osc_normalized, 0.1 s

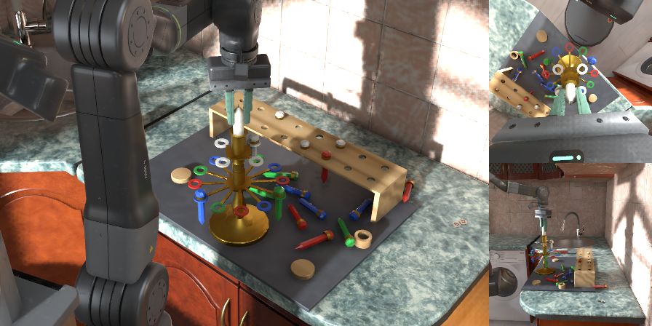R 463 -29 291, -1 1 -100, -50 87 1, 19. Base. Camera -538 -454 996, 74 30 -60, 38 -92 0

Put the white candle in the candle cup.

[0.002, 0.002, -0.005, 0.000, 0.000, 0.000, 0.43, 0.000, 0.000, 0.000]
